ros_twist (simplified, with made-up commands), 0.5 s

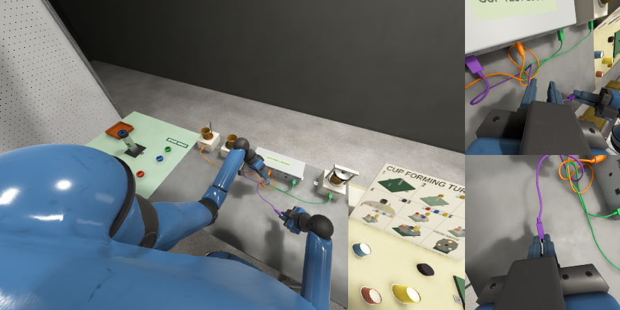R 410 -89 70, 29 39 -87, 95 -26 19, 9. L 555 58 117, 4 -60 -80, -48 -71 51, 25. Base. Camera 99 32 815, 57 26 -78, 41 -91 0

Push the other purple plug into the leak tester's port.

right_twist: {linear: {x: 0.126, y: 0.041, z: 0.018}, angular: {x: 0.01, y: -0.57, z: 0.84}}
right_gripper: {position: 0.000}
left_twist: {linear: {x: -0.034, y: -0.080, z: -0.004}, angular: {x: -0.35, y: 0.05, z: -0.28}}
left_gripper: {position: 0.025}
cmd_vel: {linear: {x: 0.000, y: 0.000}, angular: {z: 0.000}}
